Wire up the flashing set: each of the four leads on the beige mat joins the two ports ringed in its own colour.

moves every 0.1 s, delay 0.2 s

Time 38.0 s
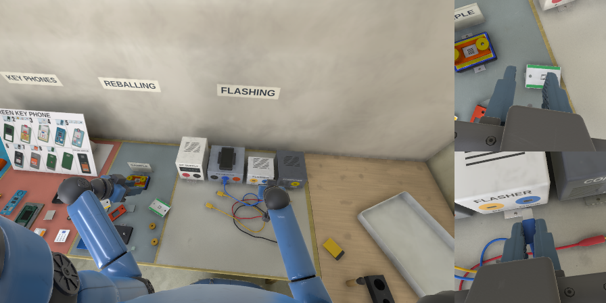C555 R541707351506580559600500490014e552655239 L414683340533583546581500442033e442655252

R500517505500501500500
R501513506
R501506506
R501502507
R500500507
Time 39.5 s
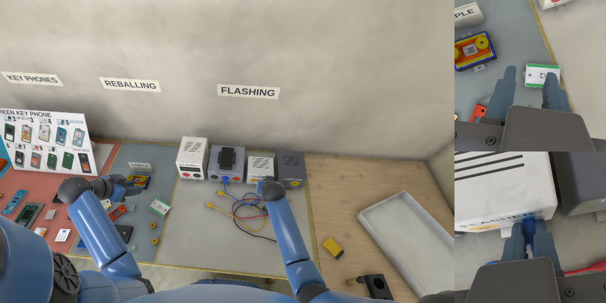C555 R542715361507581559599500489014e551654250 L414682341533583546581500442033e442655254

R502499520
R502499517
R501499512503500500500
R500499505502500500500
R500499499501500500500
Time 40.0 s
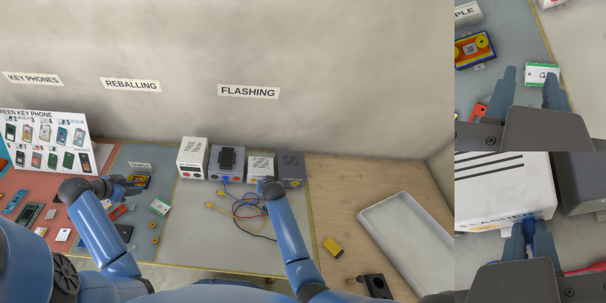C554 R542715361507581559599500489014e551654250 L414682341533583546581500442033e442655254

R499499499
R499500499
R499499499500500500500
hold
hold
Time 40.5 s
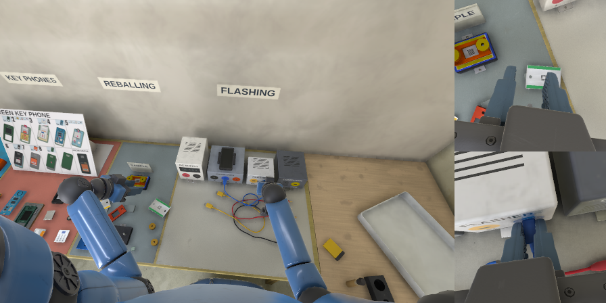C555 R541714359507581559599500489014e551654247 L414683340533583546581500442033e442655252

R500499499500500500512
hold
hold
hold
hold
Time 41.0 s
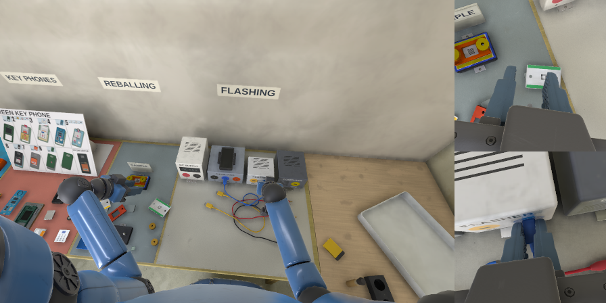C555 R541714359507581559599500489014e551654247 L414683340533583546581500442033e442655252

R499500499
R500500499
R500497498
R499493496
R495489494500498500500
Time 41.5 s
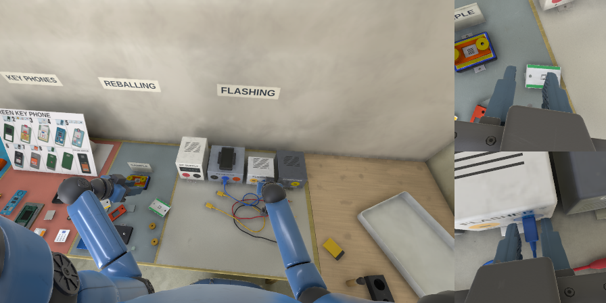C555 R541714358507581559599500489026e551655246 L414683340533583546581500442033e442655252

R490485493500494500500
R480485493499488500500
R470487494497482500503
R460491497496476500500
R453494499496471499505
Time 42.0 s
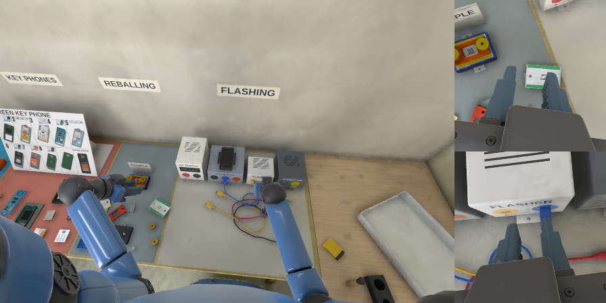C555 R532707355497582557600500506026e551655243 L414683340533583546581500442033e442655252

R451496498496469499500
R450495498496468499506
R451496498496468498500
R453497497496469497500
R458502498497470497500
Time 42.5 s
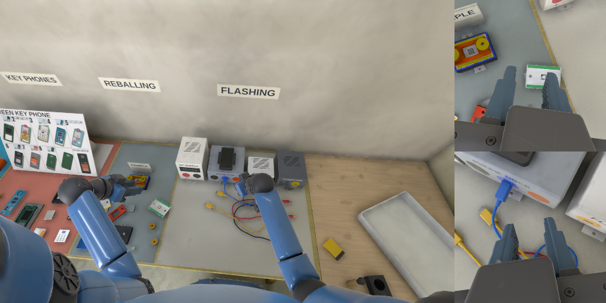C555 R508704354472586543583499556033e549654251 L414683340533583546581500442033e442655252

R464507499498472498500
R473512500498477498500
R482515501498481498503
R490512500499487499500
R495508500500492499500
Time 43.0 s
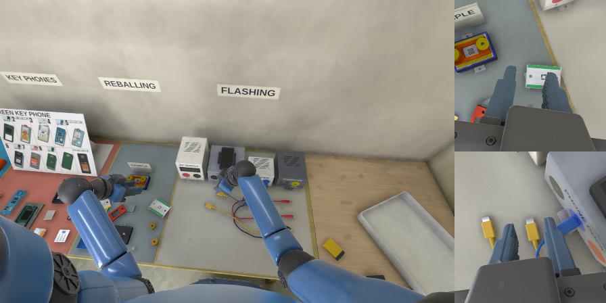C555 R489708354460589520545500589033e542650266 L414683340533583546581500442033e442655252

R498504500
R500500500500499500503
hold
hold
R500500500
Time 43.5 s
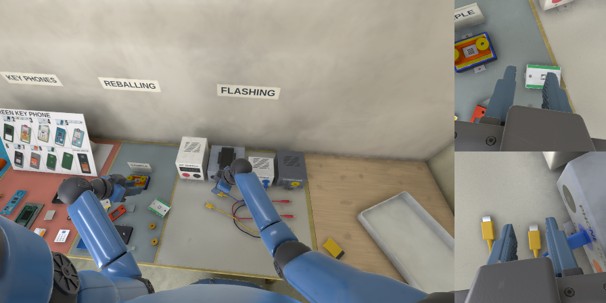C555 R486711354459590515535500594036e539647271 L414683340533583546581500442033e442655252

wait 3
R500502500499501496497
R500505500497502492500
R500509500495502487497
R499512500493503482494
R499513500492503481500
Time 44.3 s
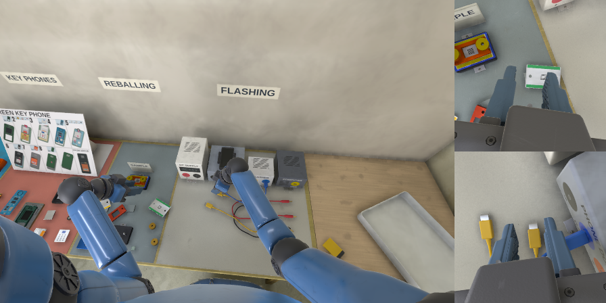C555 R486713354467593513537500593030e538646273 L414683340533583546581500442033e442655252

R500512500493503483500
R500511499496502489500
R501511499498501495500
R502511499499500498500
R502509499
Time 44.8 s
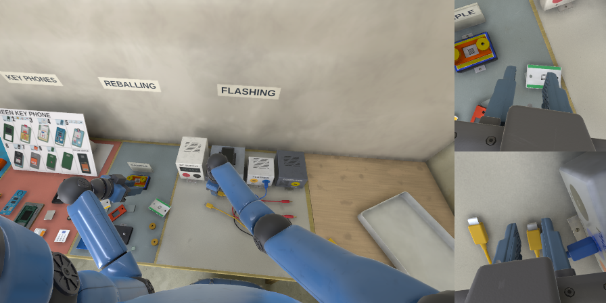C555 R487721353495600502541500591027e526636286 L414683340533583546581500442033e442655252

R501507499
R500505500500500500473
hold
R499500499
hold
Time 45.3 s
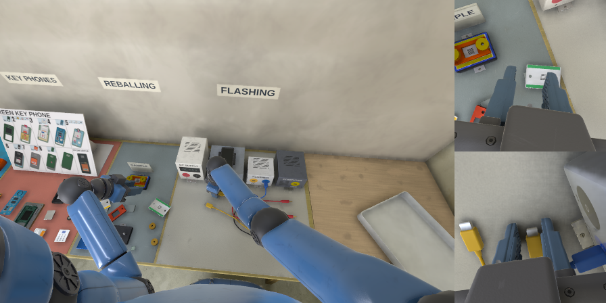C555 R487725353496600502541500591027e525634288 L414683340533583546581500442033e442655252

hold
R498499500
R496498499
R491497499
R487498498
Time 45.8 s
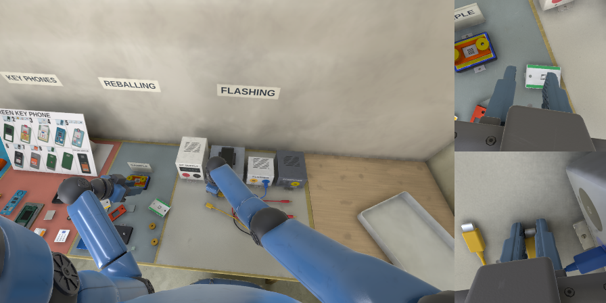C555 R485724353496600502541500591016e524634288 L414683340533583546581500442033e442655252

R484499498
R484501498
R489502498
R494502499500500501519
R498501499
